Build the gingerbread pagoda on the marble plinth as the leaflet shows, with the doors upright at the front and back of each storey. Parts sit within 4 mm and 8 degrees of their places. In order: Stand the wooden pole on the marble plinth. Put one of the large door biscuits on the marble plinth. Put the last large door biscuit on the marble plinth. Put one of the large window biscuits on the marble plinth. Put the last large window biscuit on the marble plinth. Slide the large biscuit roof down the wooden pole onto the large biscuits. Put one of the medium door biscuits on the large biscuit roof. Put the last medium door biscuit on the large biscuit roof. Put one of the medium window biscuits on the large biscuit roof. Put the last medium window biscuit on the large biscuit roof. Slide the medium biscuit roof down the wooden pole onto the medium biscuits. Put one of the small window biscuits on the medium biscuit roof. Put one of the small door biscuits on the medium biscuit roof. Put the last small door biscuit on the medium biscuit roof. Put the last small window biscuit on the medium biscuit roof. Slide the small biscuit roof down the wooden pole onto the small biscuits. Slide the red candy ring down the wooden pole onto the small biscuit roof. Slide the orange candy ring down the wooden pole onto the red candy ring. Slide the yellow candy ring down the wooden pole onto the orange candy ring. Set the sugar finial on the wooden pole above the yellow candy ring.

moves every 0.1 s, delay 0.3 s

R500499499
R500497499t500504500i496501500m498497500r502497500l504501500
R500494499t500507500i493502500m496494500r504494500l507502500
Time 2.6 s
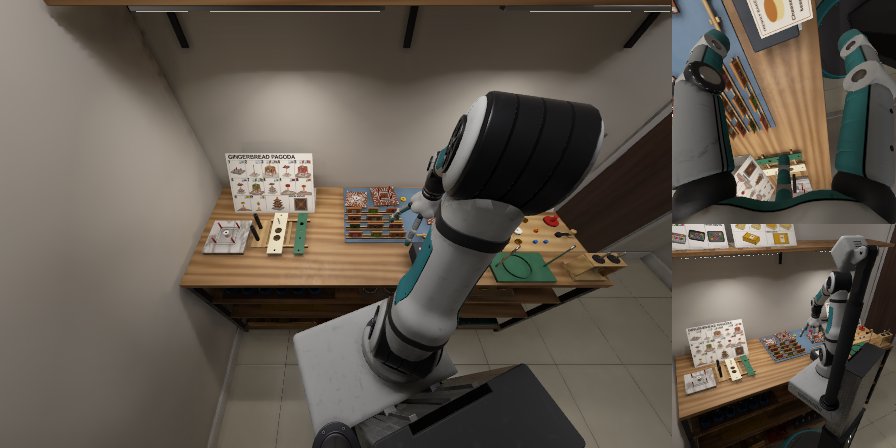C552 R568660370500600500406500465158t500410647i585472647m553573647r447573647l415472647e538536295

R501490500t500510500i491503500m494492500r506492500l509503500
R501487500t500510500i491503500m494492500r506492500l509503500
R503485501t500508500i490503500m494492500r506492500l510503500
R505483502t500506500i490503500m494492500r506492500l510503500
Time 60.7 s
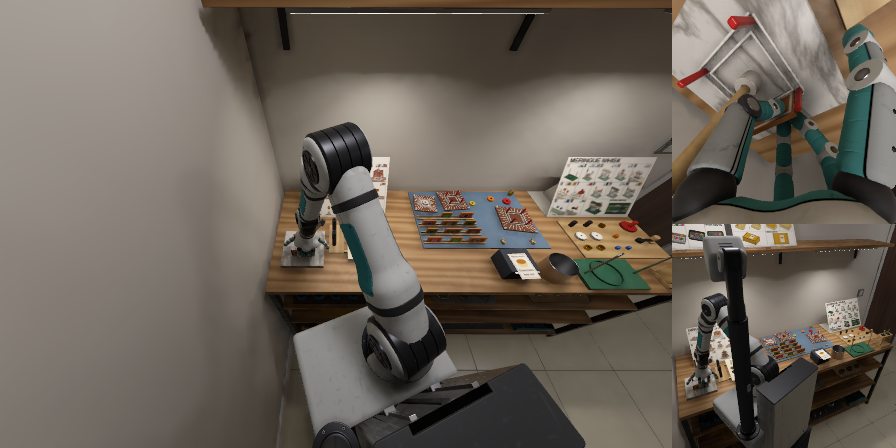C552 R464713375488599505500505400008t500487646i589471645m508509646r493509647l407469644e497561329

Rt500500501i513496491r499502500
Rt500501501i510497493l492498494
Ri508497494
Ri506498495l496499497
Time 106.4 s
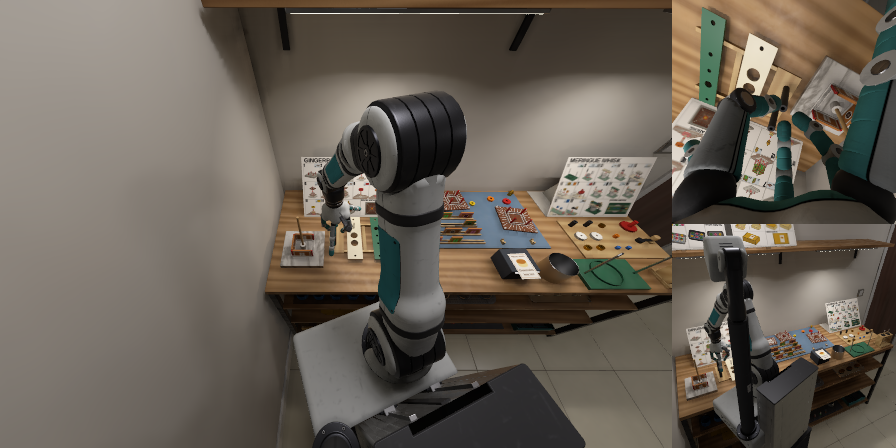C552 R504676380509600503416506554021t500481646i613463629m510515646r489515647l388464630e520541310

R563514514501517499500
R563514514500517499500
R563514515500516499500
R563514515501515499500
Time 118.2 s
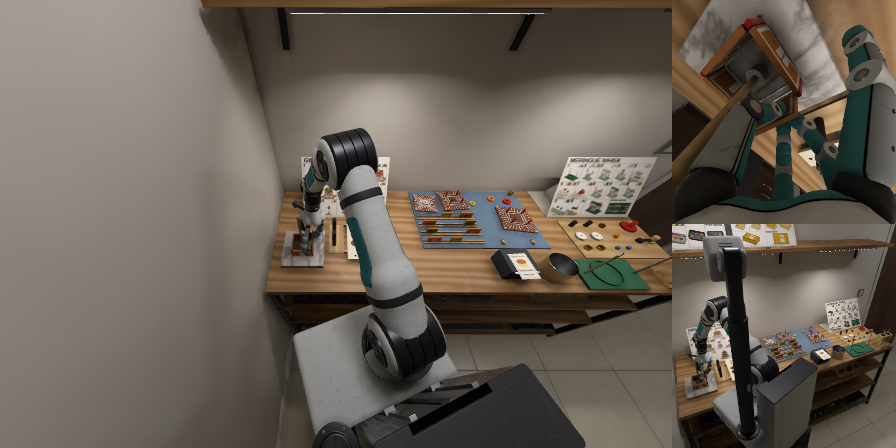C552 R471706392495599486600505499003t500490646i589471645m506507646r494508647l411471645e501569338

R502505499501500500500
R501505499
R501505499
R501505500
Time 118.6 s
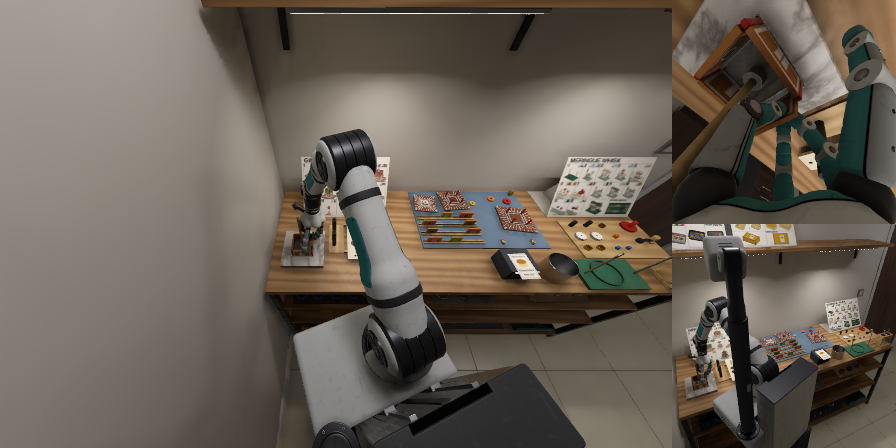C552 R471708392495599487600505499003t500490646i589471645m506507646r494508647l411471645e501569338

R501505500
R501504499
R501504499501500500500
R502504499
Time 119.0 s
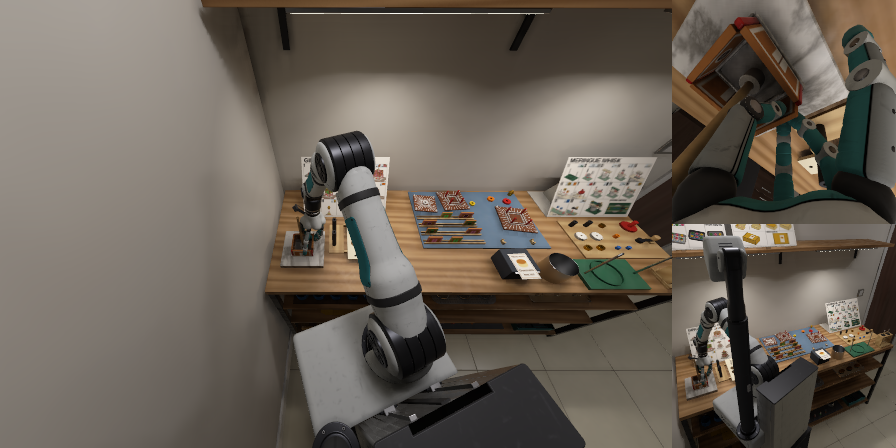C552 R471711392495599487600505499003t500490646i589471645m506507646r494508647l411471645e500571340

R502504499502500500500
hold
hold
hold
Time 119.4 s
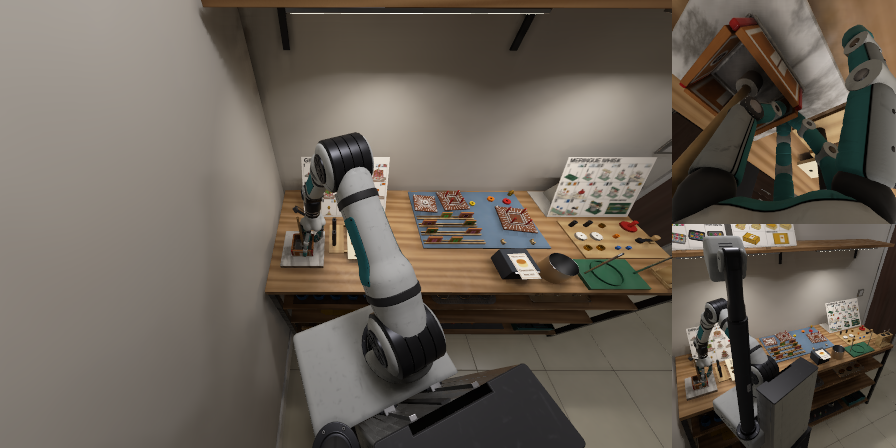C552 R471713392495599488600505499003t500490646i589471645m506507646r494508647l411471645e500572340

hold
Rt500517489m491486490r507491494
Rt500507496m496494496r503496498
Rt500499500m500501500r500501500
R501500499
Rm500500499r500500499
Rt500500499m500500499r499500499
Rt500498500m501501500r499502500
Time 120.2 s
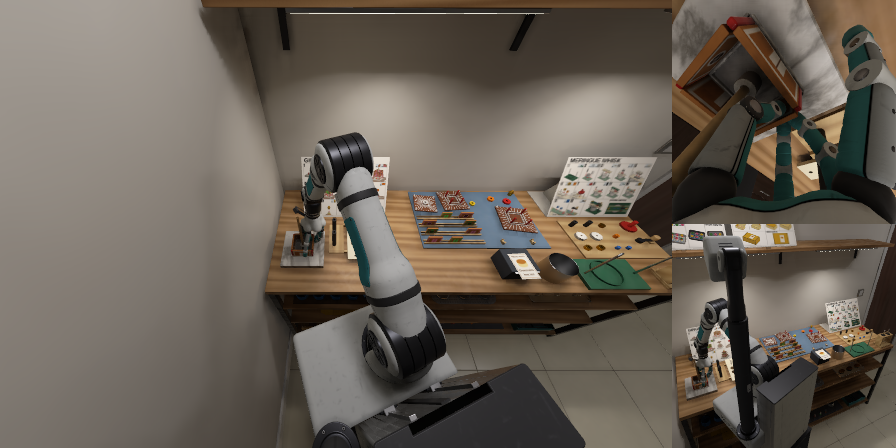C552 R471713392495599489600505499006t500489646i589471645m507509647r493509648l411471645e500572340

Rt500494500i506498497m503505500r496505500l495498497
Rt500492500i513496492r497505500l487496492
Rt500495500i513496492l487496492
Rt500499501i513496492l487496491
Ri510497493l490497492
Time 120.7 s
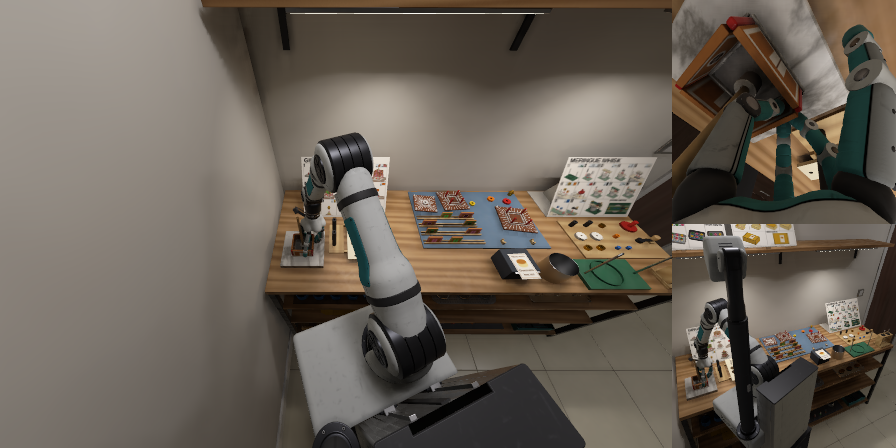C552 R471713392495599489600505499011t500486646i590471645m508511646r491511647l410470645e500572340

Ri509497493m501501500l491498493
Ri506498494
Rl497499498
Ri502499498l498499498
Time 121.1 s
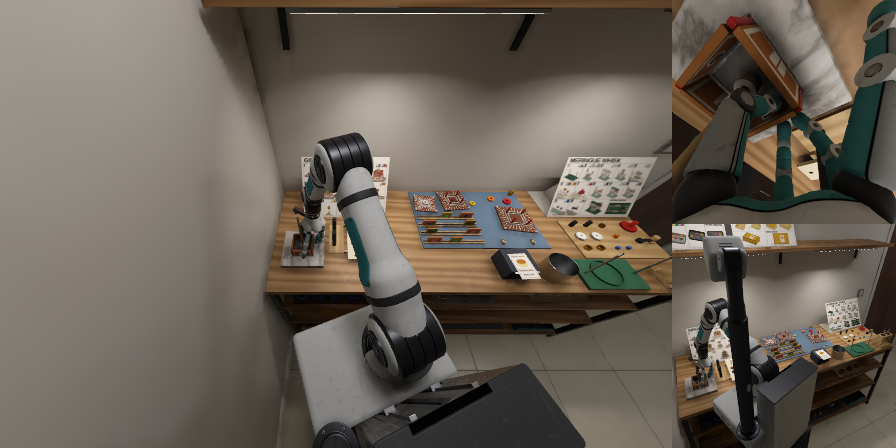C552 R471713392495599489600505499020t500482647i607465634m510514646r489514647l393465634e500572340

R502489499
R503475499
R511465500
R521461500500498501500
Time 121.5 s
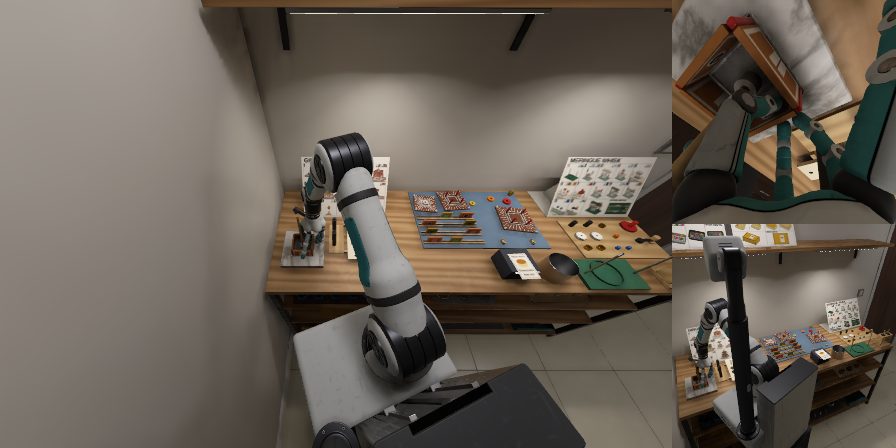C552 R471713392495599489600505499020t500482647i612464629m511515646r489515647l388464630e500571339

R533460502502489502500
R542461505504480503500
R545468506505473502500
R544477506505470502500
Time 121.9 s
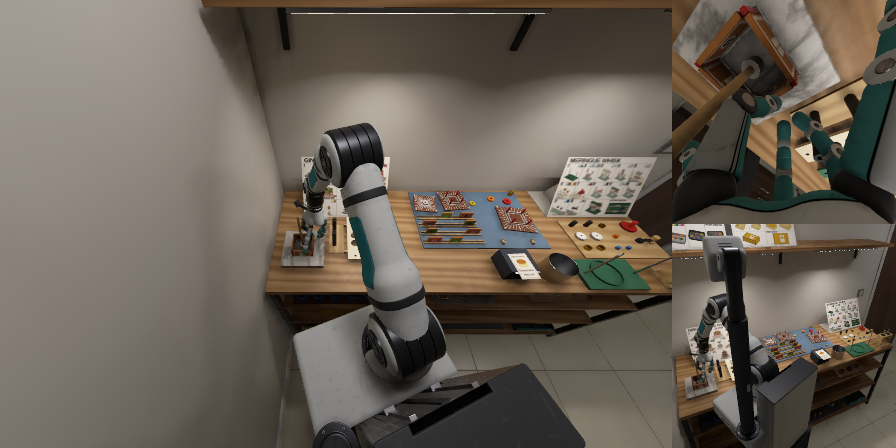C552 R477699392494599490600506502020t500482647i612463629m511515646r489515647l388464629e507560332

R543485506505469501500
R545489507505469500500
R547491507506468500500
R549493506506468499500
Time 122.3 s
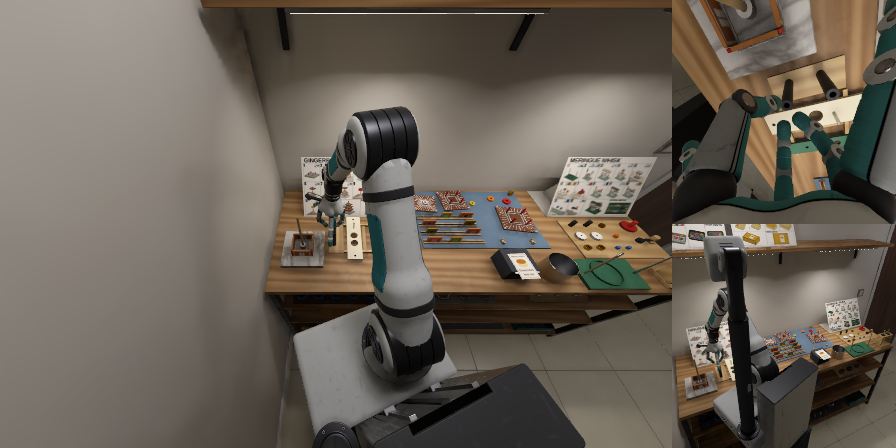C552 R495687395493600495591508542020t500482647i612463629m511515646r489515647l388464629e517552327

R551495505505469498500
R552497506505469497500
R553498506505469497500
R553499506505468496500
